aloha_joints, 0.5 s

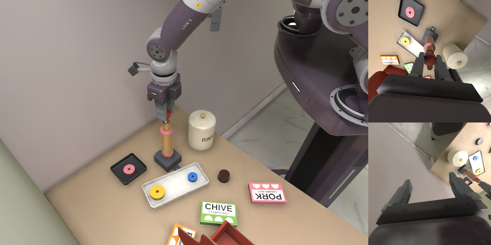R joints 12 -5 24 119 0 42 -12, 333 -246 406, 0 0 -100, 0 100 0, 94. L joints -20 47 14 81 0 38 166, 499 28 250, 0 0 -100, -56 -83 0, 29. Torso joints 737. Base. Camera 488 588 783, -5 -69 -72, -100 6 1
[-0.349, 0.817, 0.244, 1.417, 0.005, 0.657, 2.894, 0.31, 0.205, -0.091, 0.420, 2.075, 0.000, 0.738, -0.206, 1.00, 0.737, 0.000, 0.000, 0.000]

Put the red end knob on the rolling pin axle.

[-0.349, 0.828, 0.250, 1.413, 0.006, 0.643, 2.892, 0.22, 0.205, -0.091, 0.420, 2.075, 0.000, 0.738, -0.206, 1.00, 0.737, 0.000, 0.000, 0.000]
